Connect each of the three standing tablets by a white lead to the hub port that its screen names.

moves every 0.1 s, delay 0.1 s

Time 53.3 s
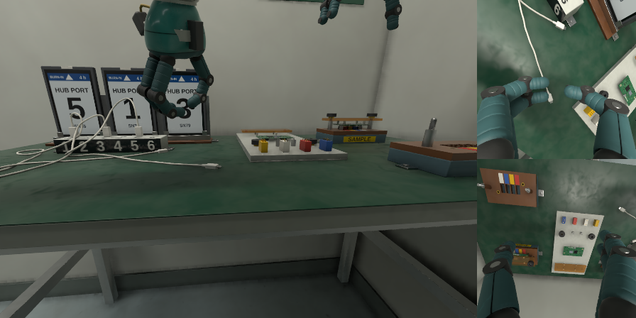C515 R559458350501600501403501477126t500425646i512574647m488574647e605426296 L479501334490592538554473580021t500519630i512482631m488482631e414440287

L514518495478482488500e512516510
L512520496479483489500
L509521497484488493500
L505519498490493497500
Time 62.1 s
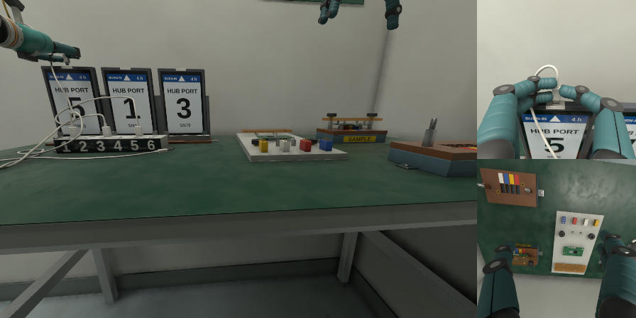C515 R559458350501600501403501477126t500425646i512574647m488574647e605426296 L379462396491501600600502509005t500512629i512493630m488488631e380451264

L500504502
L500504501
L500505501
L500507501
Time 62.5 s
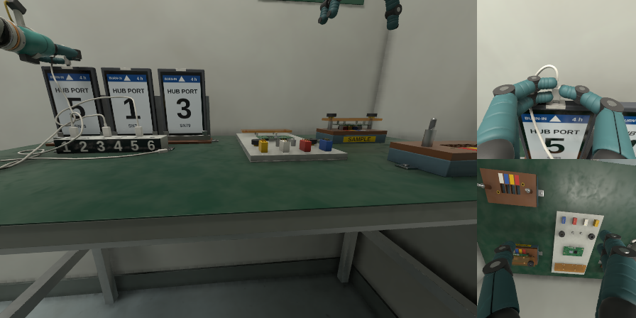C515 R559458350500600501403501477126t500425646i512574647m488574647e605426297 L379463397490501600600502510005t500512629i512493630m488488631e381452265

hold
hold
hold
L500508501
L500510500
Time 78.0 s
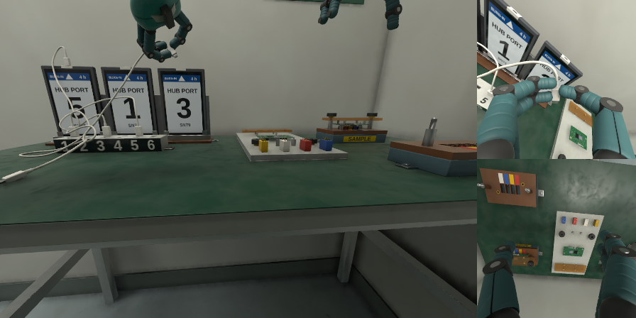C515 R560458350501600501403501477126t500425646i512574647m488574647e605426296 L461464374485534593579448532005t500512629i512492630m488488631e408431280

L497486530512511526500
L496489533511509527500
L496495538510507527500
L496500542509506526500
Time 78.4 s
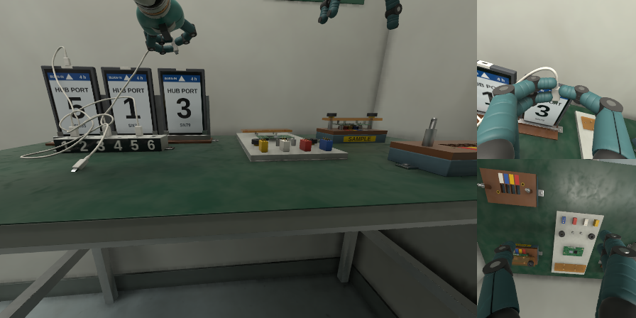C515 R559458350501600501403501477126t500425646i512574647m488574647e605426296 L460458388491512599597480512005t500512629i512492630m488488631e410432282

L497505536507503518500
L498507528505499509500
L499505515
hold
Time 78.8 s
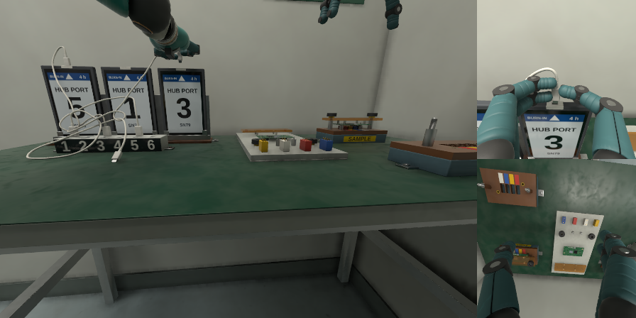C515 R559458350501600501403501477126t500425646i512574647m488574647e605426296 L459459402491501600600502509005t500512629i512492630m488488631e418438288

L499500500501500500500
hold
hold
hold
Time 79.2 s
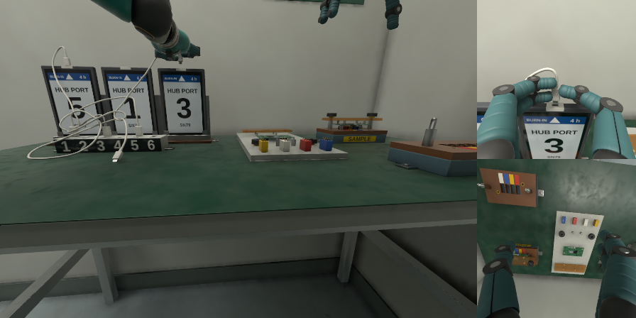C515 R559458350501600501403501477126t500425646i512574647m488574647e605426297 L459459402491500600600502509005t500512629i512492630m488488631e418439289

hold
L500502500
L500505501
L500506503
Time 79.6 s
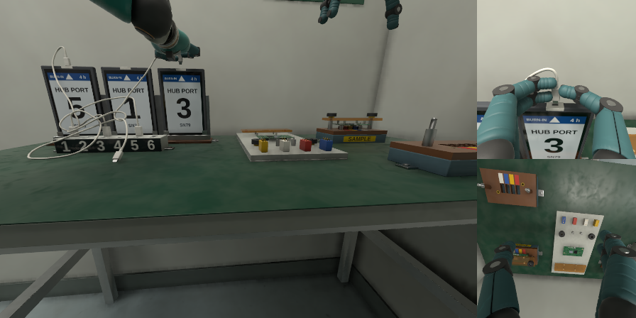C515 R559458350501600501403501477126t500425646i512574647m488574647e605426296 L459460402491501600600502509005t500512629i512492630m488488631e418439289

L500504504
L500504503
L499504503
L499503502
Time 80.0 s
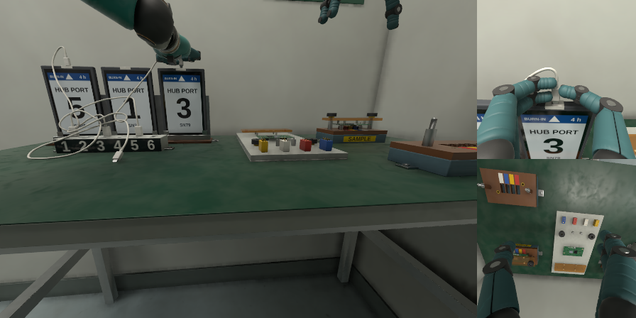C515 R559458350501600501403501477126t500425646i512574647m488574647e605426296 L459462404491501600600502509005t500512629i512492630m488488631e419441290

L500504501
L500505500
L500506500
hold
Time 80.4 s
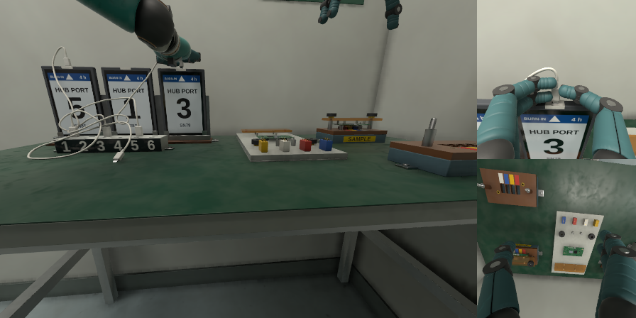C515 R559458350500600501403501477126t500425646i512574647m488574647e605426297 L459462404491500600600502509005t500512629i512492630m488488631e419441290

hold
L500508500
L500510500
L500512500
L500514500
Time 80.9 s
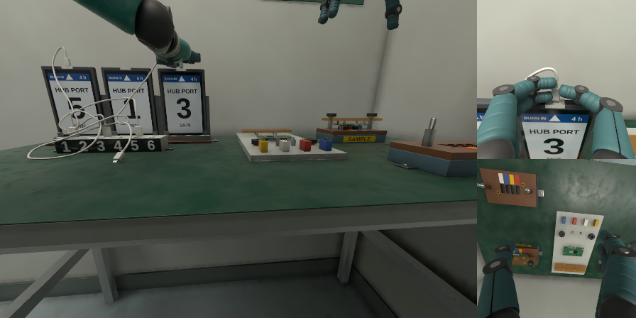C515 R559458350500600501403501477126t500425646i512574647m488574647e605426297 L459463404491499600600502509005t500512629i512492630m488488631e419442290

L501515500
L501514500
hold
hold
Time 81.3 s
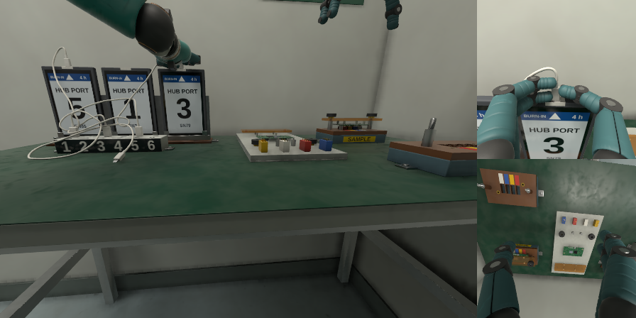C515 R559458350500600501403501477126t500425646i512574647m488574647e605426297 L459464404491499600600502509005t500512629i512492630m488488631e419443291

hold
L500509500
L500504500
L500501500
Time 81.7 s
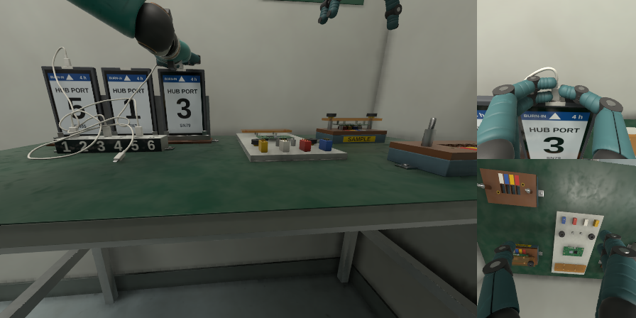C515 R559458350500600501403501477126t500425646i512574647m488574647e605426297 L459464404491500600600502509005t500512629i512492630m488488631e419443291

L500499500
L500498500
hold
hold
hold
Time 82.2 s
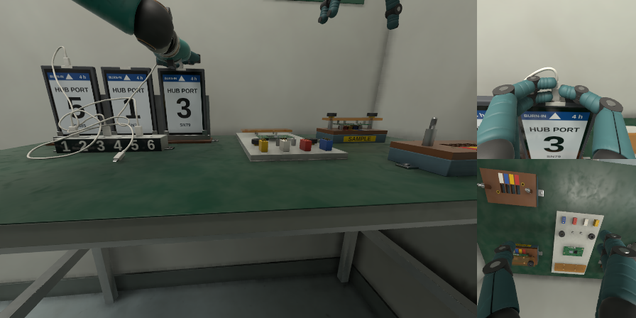C515 R559458350501600501403501477126t500425646i512574647m488574647e605426296 L459464404491501600600502509005t500512629i512492630m488488631e419442290

L500499500i500520487
L500500500t500483487i500513491m500515490
L500501500t500496495i500500497m500504496
Lt500506500i500491500m500495499
Lt500508501i500489501m500494500
L501501499t500508501i500489501m500494500
L501500498t500504500i500492501m500497500
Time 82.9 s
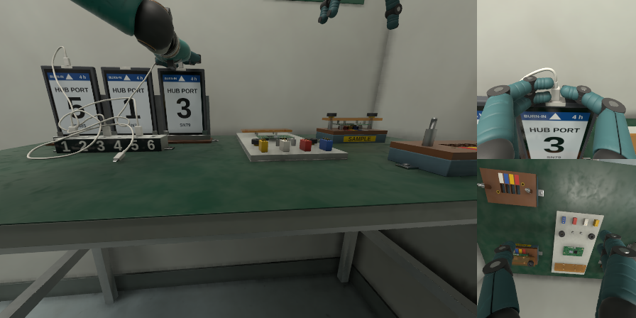C515 R559458350501600501403501477126t500425646i512574647m488574647e605426296 L459464404491500600600502509014t500516629i512486630m488484630e419442290

L500499496t500501500m500499500
L500498491i500497501
L501497485
L502494479i500500501
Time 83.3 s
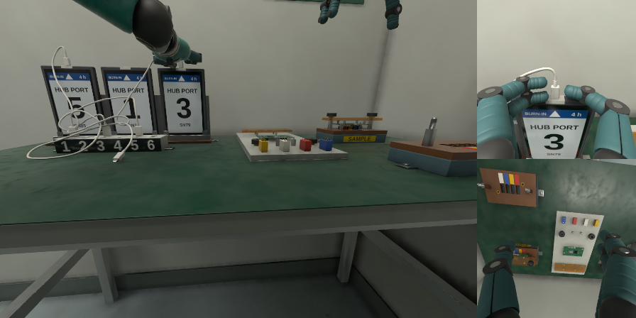C515 R559458350500600501403501477126t500425646i512574647m488574647e605426296 L459464402491501600600502509023t500520629i512479631m488481630e418441289

L502493476i500503500
L502495484
hold
hold
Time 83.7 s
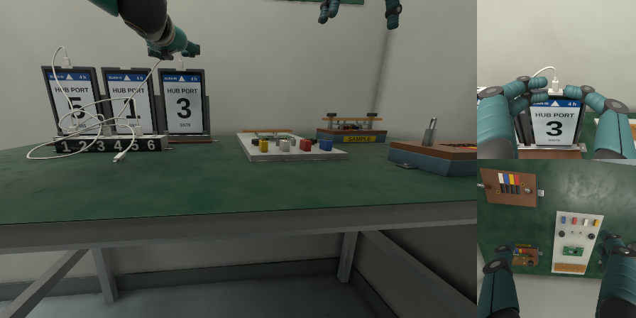C515 R559458350500600501403501477126t500425646i512574647m488574647e605426297 L460461393491501600600502509022t500520630i512480631m488481630e414437286

hold
L499502489500507497500e485498492
L497505478500514493500e466500482
L493508471500521488500
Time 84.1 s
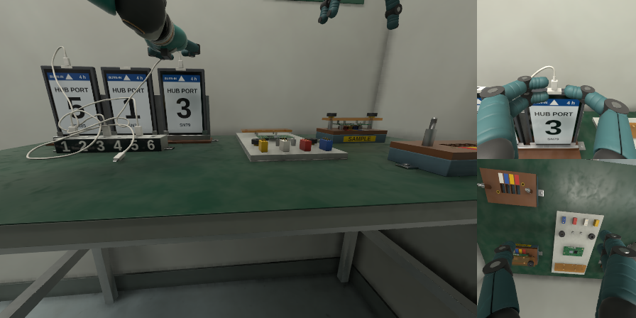C515 R560458350500600501403501477126t500425646i512574647m488574647e605426296 L460462392495501600600501505021t500520630i512481631m488482630e411437285

L491513469500526485500
L489516469497527483500
L488518470494527483500
L488518472491524485500
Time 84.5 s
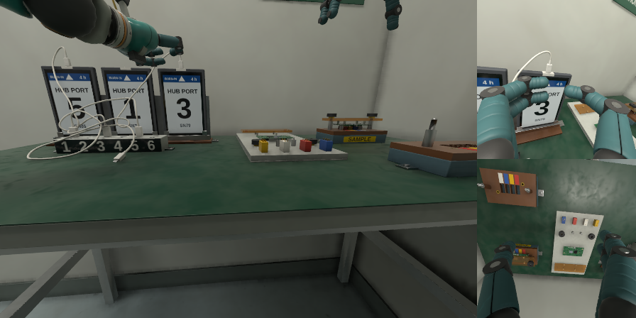C515 R559459350500600501403501477126t500425646i512574647m488574647e605426296 L457467379529500596594480471021t500520630i512481631m488482630e390445272

L488519474489521487500
L489518476487518489500
L487520479484515493500
L488519480483513495500e488537482
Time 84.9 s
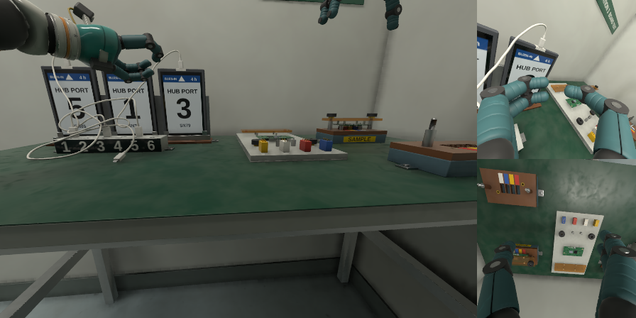C515 R559459350500600501403501477126t500425646i512574647m488574647e605426296 L453475367558505581574456450021t500520630i512481631m488482630e375462259

L487521478480512497500e491528484
L485525476475512501500e494506488
L487524474473511506500
L489526475473507512500
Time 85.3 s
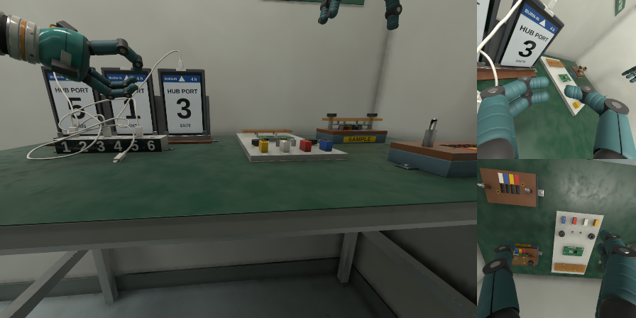C515 R559458350500600501403501477126t500425646i512574647m488574647e605426296 L448485357572525565563438454021t500520630i512481631m488482630e371471252

L489526478476503519500
L489525482479500524500
L491524484483497528500
L494523487487495530500
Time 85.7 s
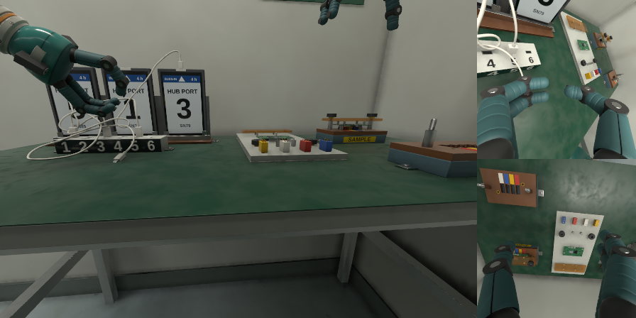C515 R559459350501600501403501477126t500425646i512574647m488574647e605426296 L442497347564563545577442472021t500520630i512481631m488482630e372460253

L495523490491494531500
L496524493493493532500
L497524496495494528500
L499522500497495521500e519492523
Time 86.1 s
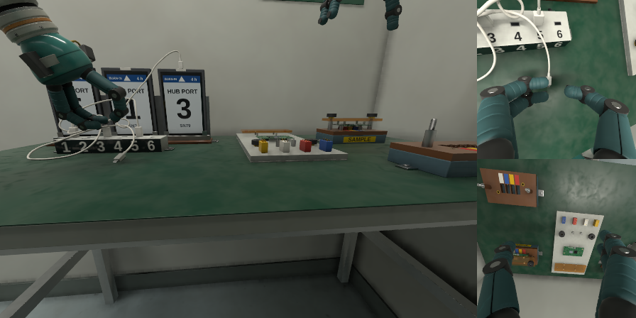C515 R559459350501600501403501477126t500425646i512574647m488574647e605426296 L439508342525589537597479486021t500520630i512481631m488482630e378451261

L500517501499497513500
L500508501
hold
hold
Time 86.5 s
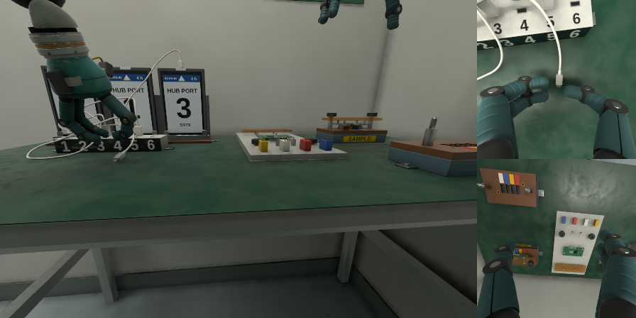C515 R559458350501600501403501477126t500425646i512574647m488574647e605426296 L438514342503593536600500491021t500520630i512481631m488482630e384449268

hold
L503506503500499501500
L504513507501498502500
L505516508502499502500
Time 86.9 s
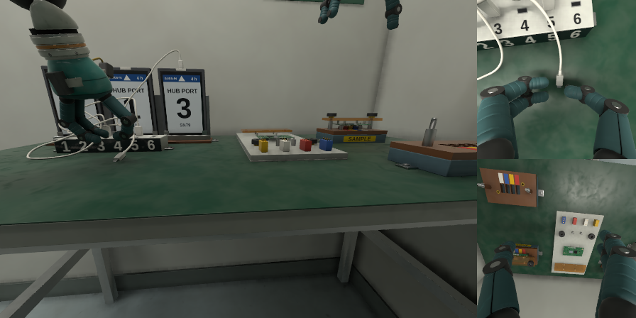C515 R559458350501600501403501477126t500425646i512574647m488574647e605426296 L438515343503593536600500492021t500520630i512481631m488482630e385450269

L505515508502499502500
L503513506
L500511505
L500507503
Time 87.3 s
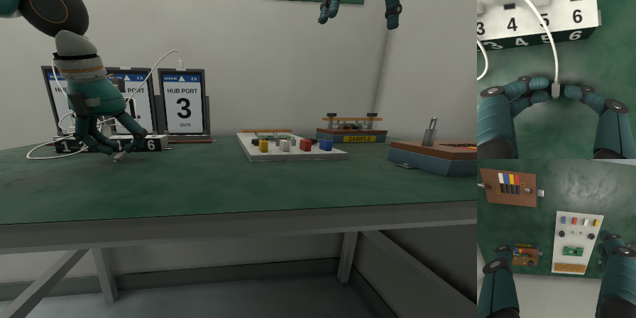C515 R559458350501600501403501477126t500425646i512574647m488574647e605426296 L440522346499593538600503494021t500520630i512481631m488482630e387453273

L500505502
hold
hold
hold
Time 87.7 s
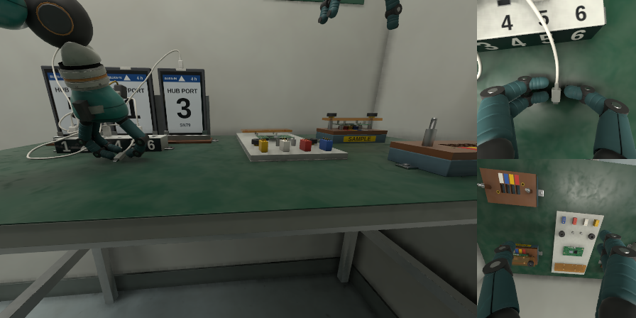C515 R559458350501600501403501477126t500425646i512574647m488574647e605426296 L440524347499592538600503494021t500520630i512481631m488482630e388454274

Lt500496500i500505500m500505500
hold
Lt500496500i500505500m500505500
Lt500497500i500506500m500505500
Lt500497500i500506500m500505500
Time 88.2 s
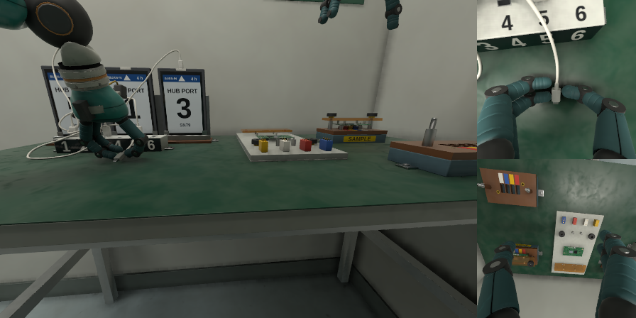C515 R559458350501600501403501477126t500425646i512574647m488574647e605426296 L440524347499592538600503494013t500516630i512486631m488486630e388454274

Lt500496500i500506500m500501500
Lt500502500i500506500m500499500
Lt500500499i500501499m500501499
Lt500490493i500508494m500510495
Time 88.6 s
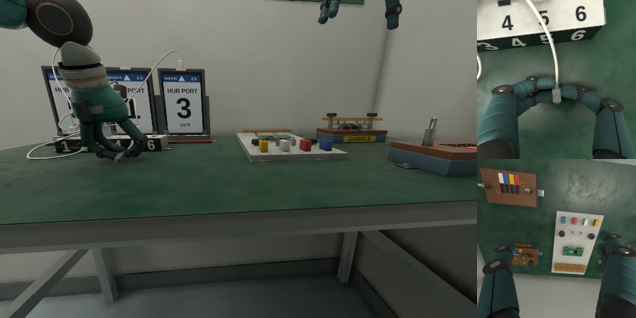C515 R559458350501600501403501477126t500425646i512574647m488574647e605426296 L440524347499592538600503494008t500515630i512491632m488487631e388454274

Lt500481487i500514490m500517491
Lt500477482i500518486m500520487
Lt500478484i500518487
L500498500m500520487
